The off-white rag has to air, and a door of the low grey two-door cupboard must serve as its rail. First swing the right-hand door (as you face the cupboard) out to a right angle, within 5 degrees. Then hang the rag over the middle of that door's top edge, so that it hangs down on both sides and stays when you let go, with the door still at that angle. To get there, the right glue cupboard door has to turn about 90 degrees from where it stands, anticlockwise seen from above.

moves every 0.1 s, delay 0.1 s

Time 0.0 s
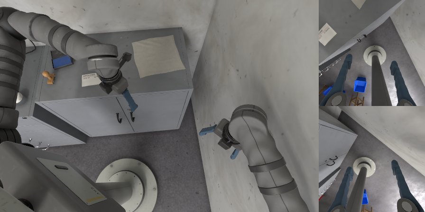C567 R556674282500600500577500436124e573619201 L462666327500600500577500437124e386604362

hold
R497503502501499500500
R492509504502498500492
R483520509503495499500
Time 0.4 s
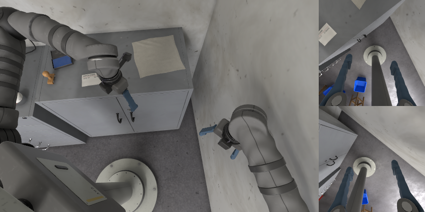C567 R555674282500600500577500437124e573619201 L462666327500600500577500437124e386604362

R473532515505493499486
R464543520507490498500
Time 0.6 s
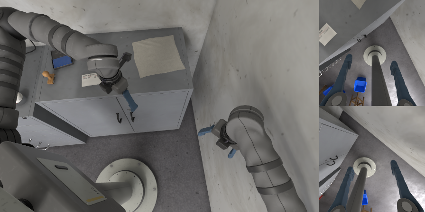C567 R554676283500600502578501438116e573620202 L462666327500600500577500437124e386604362

R458549523509489498493
R455553524510487498500
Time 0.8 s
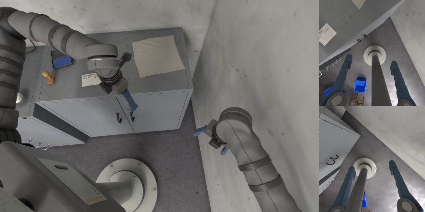C567 R549682286501600504581502442110e573624204 L462666327500600500577500437124e386604362

R453554525511487499494
R453554525511487499500
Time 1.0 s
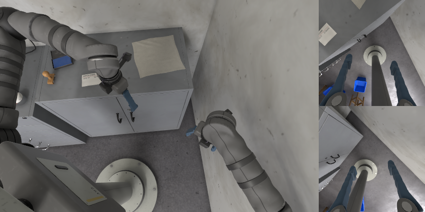C567 R542691290502600509585503447103e573629207 L462666327500600500577500437124e386604362

R452554526511487499493
R452554526511487498500
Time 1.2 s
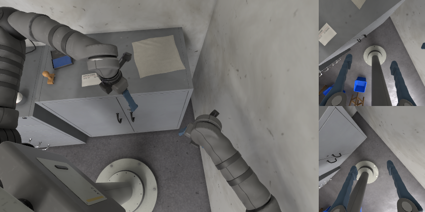C567 R535699294502599515588505454097e572635210 L462666327500600500577500437124e386604362

R452554525511487498494
R452554525511487498500
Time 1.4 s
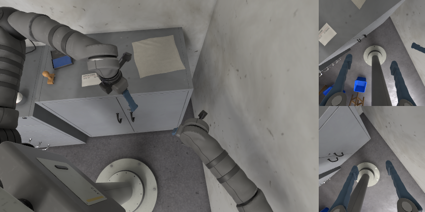C567 R527708298502598520591507460090e571641214 L462666327500600500577500437124e386604362

R452555525511487499493
R453555526511487499500
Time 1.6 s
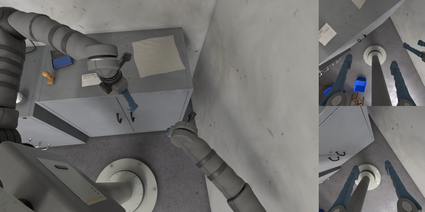C567 R520716302501597525594507467084e568649218 L462666327500600500577500437124e386604362

R453555525511487498494
R453554525511487498500
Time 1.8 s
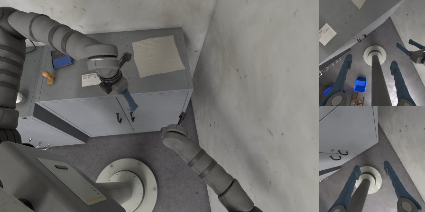C567 R513725306500595530596509474077e565656221 L462666327500600500577500437124e386604362

R452554525511487498494
R452554525511487498500
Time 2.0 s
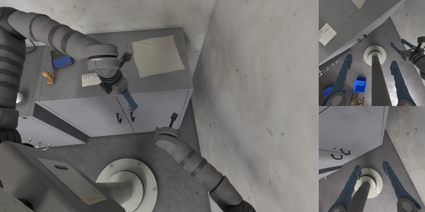C567 R505733310498594535598509481071e561664224 L462666327500600500577500437124e386604362

R452555525511487498493
R453555525511487498500
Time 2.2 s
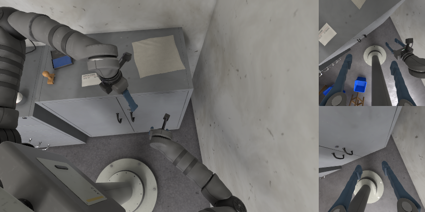C567 R498742314497592540599509489066e556671227 L462666327500600500577500437124e386604362

R453555524510487498494
R453555524510487498500
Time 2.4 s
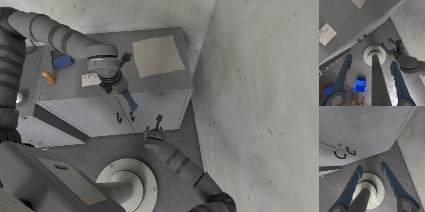C567 R490750318494589545600508496059e551678229 L462666327500600500577500437124e386604362

R453554524511487498493e461532516
R453555524511487498500
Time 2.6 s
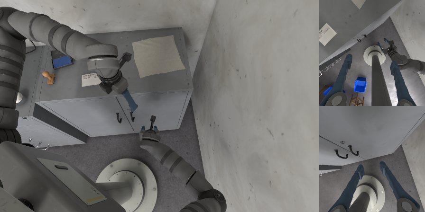C567 R483759322492587549600507503053e545683231 L462666327500600500577500437124e386604362

R453554525511487498494
R454554524510487498500
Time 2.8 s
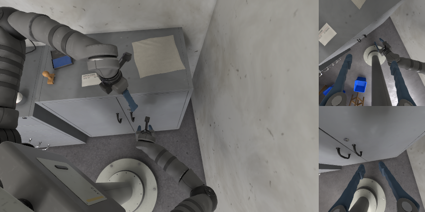C567 R476767325489584553599506511046e539688234 L462666327500600500577500437124e386604362

R455552523510488498500
R462545520509489498500
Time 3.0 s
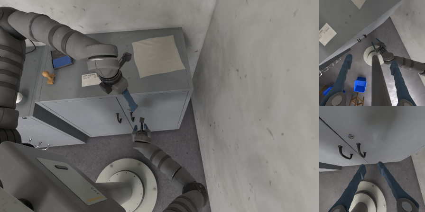C567 R468775329486581556598504518040e532692237 L462666327500600500577500437124e386604362

R470535515507492498500
R482523509504494498500
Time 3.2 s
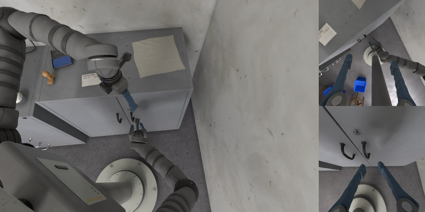C567 R461783333483579559597502524040e524696239 L462666327500600500577500437124e386604362

R491513505502497499500
R497506502
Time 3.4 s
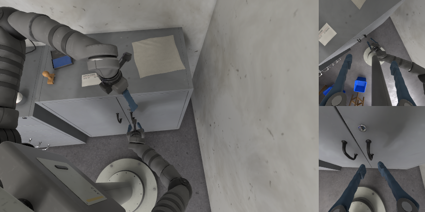C567 R457788335482577561596501528040e519698240 L462666327500600500577500437124e386604362

hold
hold
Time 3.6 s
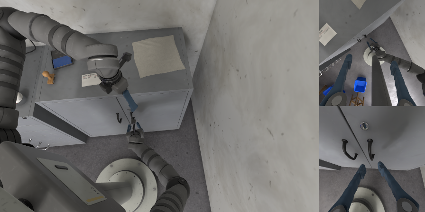C567 R457789335482577561596500529040e518699241 L462666327500600500577500437124e386604362

hold
R497506511e491498511
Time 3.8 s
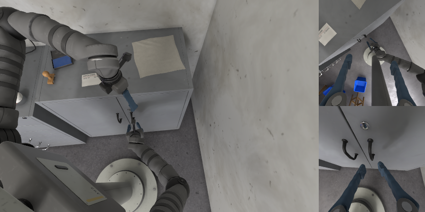C567 R456789335481577561596500529040e518699241 L462666327500600500577500437124e386604362

R494513521e480498521
R491519531e468497529
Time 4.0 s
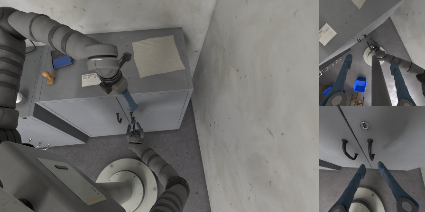C567 R456789336481577561596500529040e517699241 L462666327500600500577500437124e386604362

R490522533e461497531
R492519529
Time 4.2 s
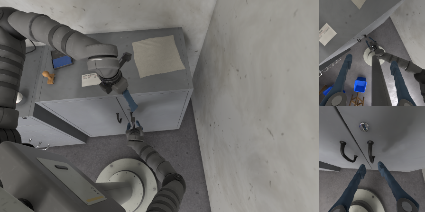C567 R455792340481577562596500529040e513698246 L462666327500600500577500437124e386604362

R494514522
R497508513
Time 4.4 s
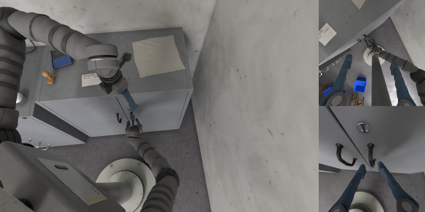C567 R453796345481577561596500529040e506698250 L462666327500600500577500437124e386604362

hold
hold
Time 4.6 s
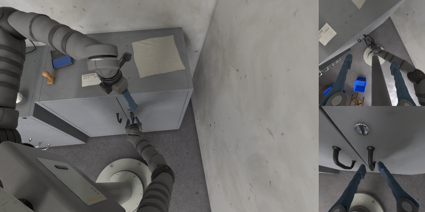C567 R453797348481577561596500529040e503697253 L462666327500600500577500437124e386604362

R500500501500500500460
hold
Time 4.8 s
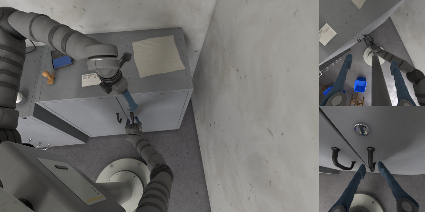C567 R453798348481577561596500529040e502697253 L462666327500600500577500437124e386604362

hold
hold
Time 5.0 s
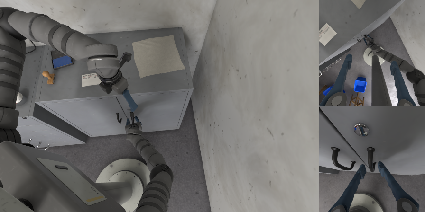C567 R453798349481577561596500529040e502697253 L462666327500600500577500437124e386604362

hold
hold
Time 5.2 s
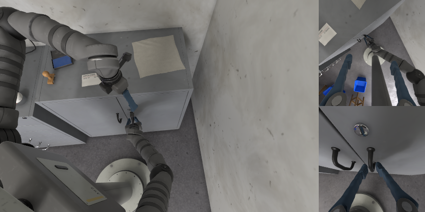C567 R453798349481577561596500529013e502697253 L462666327500600500577500437124e386604362

hold
hold
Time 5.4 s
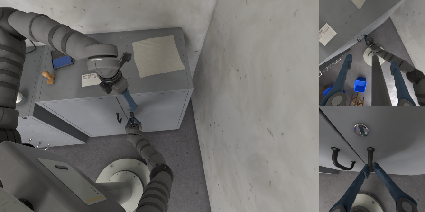C567 R453798349481577561596500529010e502697253 L462666327500600500577500437124e386604362

R501500496 L501501503500499500500
R502500490 L502503506500497500493
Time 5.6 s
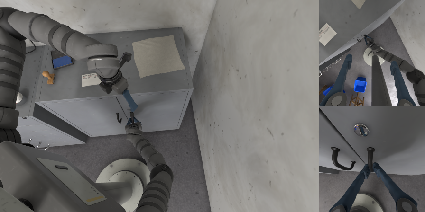C567 R453798349481577561596500529010e502697253 L462666327500600500577500437124e386604362

R506500478 L504507513500493500500
R509500466499499500500 L506511519500490500486
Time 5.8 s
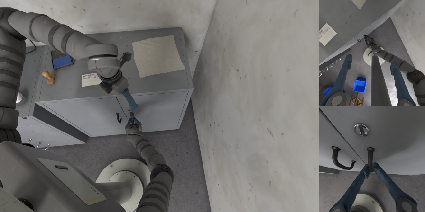C567 R453798348481577561596500529010e503697252 L462666328500600500578500438124e386604362

R515500452 L508514526500487500500
R521500442498498500500e545505457 L509517530500484500483
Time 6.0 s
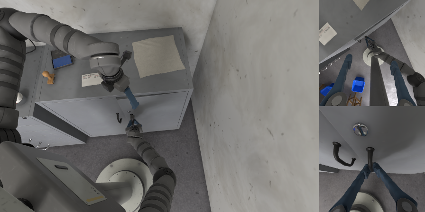C567 R454798343481577562596500529010e506699248 L463667330500600500581500441121e386605363

R528500436498498499500e549502452 L509518534500483500500
R534500433497498499500e549497451 L509519534501482500493
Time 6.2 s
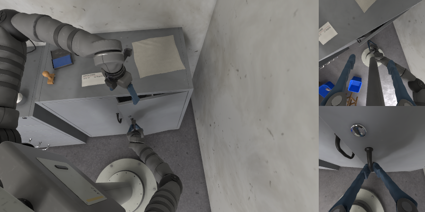C567 R456798335480577561595500531010e513701241 L464670335500600499585500448104e386607363

R539500434497498499500e548493450 L510519535501482500500
R544500437e546489451 L510519535501482500493
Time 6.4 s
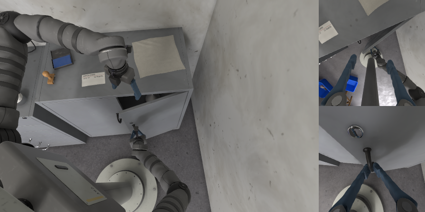C567 R461798324480578560595500532010e521700234 L466673340500600499590500456097e385609363

R548500440498499499500 L510519535501482500500
R552501443498499499500 L510519536501482500493
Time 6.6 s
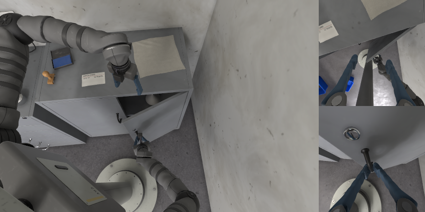C567 R468798314479578559594500533010e528699226 L467676345500600499594500465090e386611364

R556501447497498499500 L510519535501482500500
R559501450 L510519535500482500493
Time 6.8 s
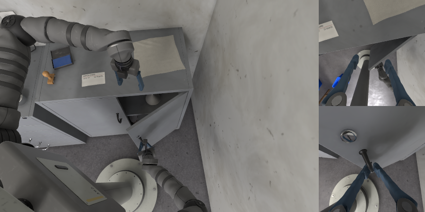C567 R475798305479579558594500534010e535697218 L469679351500600500597500475083e386612364

R563501454497498499500 L511519535501482500500
R566501458498499498500 L510519535501482500493
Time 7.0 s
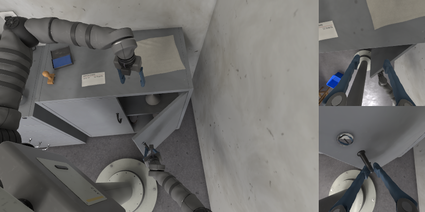C567 R484798297478580556594501535010e541693212 L470682357500600499599500484076e387614364

R568501463498499498500 L510519535501482500500
R571501467498499498500 L510519535501482499494
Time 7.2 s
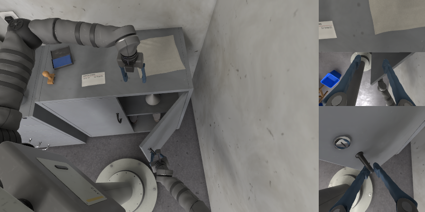C567 R494798290478581555593501537010e547688206 L472685362499600500600501494069e389616364

R573501472498499499500 L510519535500482499500
R575501476498499499500 L511519535501482499493
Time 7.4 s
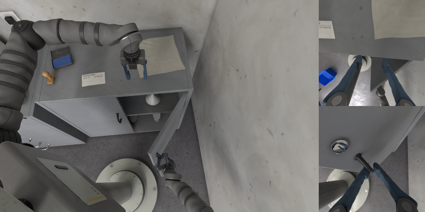C567 R505798285478581554593500537010e551684202 L473688367499600500600501504063e391618364

R576501481498499499500 L510519535501482500500
R577501486498499498500 L510519535501482500493
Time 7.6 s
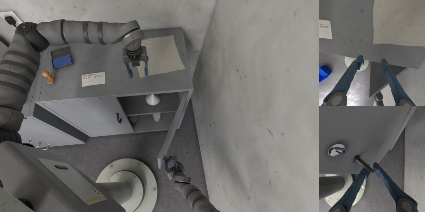C567 R516798281477582553592501538010e555678201 L475691373500600499599500514056e392620364

R577501491498499498500 L510519536501483500500
R575501495498499498500 L510519535501483500495
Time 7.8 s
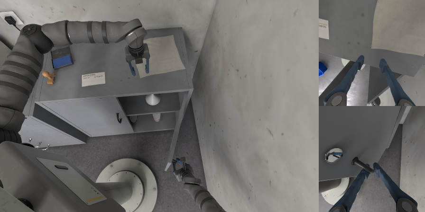C567 R528798279477582552592501539010e558674202 L477694379500600500597501524049e395622364

R568501499 L509517533501484500500
R558501501498499498500e503493516 L508516528501485500500
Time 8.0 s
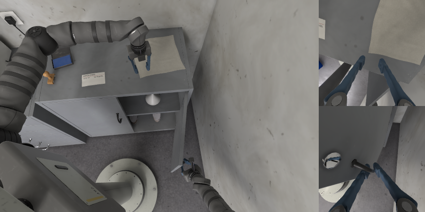C567 R540798278477583551591501540010e560671205 L478697384499600500595501532044e398624363

R543501501e501497512 L506512522501488499500
R531501500498500498517 L505508516501492499500
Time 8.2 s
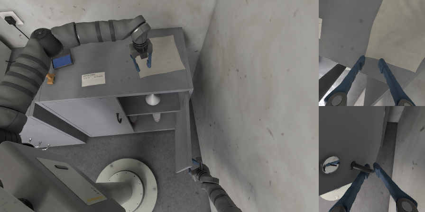C567 R549798279477583550591501541010e561669208 L480699389499600499591501541044e401625363

R518501498499501499500
L502502504500498500497
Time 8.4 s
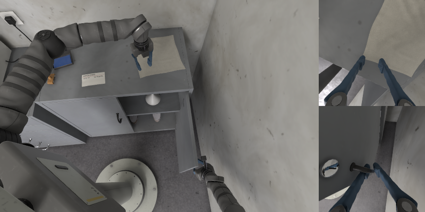C567 R554798280477584549591501542010e561669210 L480701392500600500589500546044e403627363

L501501501
hold
